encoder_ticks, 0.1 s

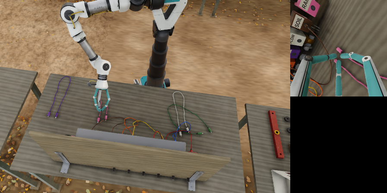R joints 58 90 -123 112 -29 -40 -49, 418 -526 60, 66 -23 -71, -67 23 -70, 13, tips 0 -13 199, 11 6 199, -11 6 199. Torso joints 506. Base. Camera 1186 -473 1426, -50 16 -85, 23 97 5
2703,3069,648,3322,1721,1589,1490,13,0,-13,199,11,6,199,-11,6,199,506,0,0,2048

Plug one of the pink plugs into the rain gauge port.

2696,3016,655,3239,1717,1618,1530,13,0,-13,200,11,6,200,-11,7,200,506,0,0,2048
